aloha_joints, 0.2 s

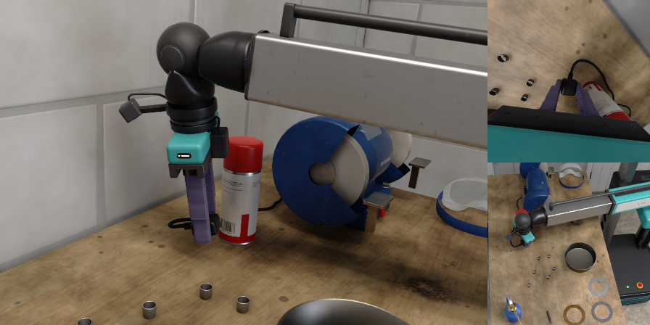R joints 78 93 308 -11 -97 -15, 170 -801 59, -20 2 -98, -88 -44 17, 37. Torso joints 651. Camera 703 -410 376, -81 -50 -31, -55 83 7
[1.357, 1.631, 0.308, -0.198, -1.698, -0.261, 0.29, 0.651]

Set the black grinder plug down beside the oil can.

[1.366, 1.617, 0.332, -0.182, -1.703, -0.127, 0.22, 0.651]
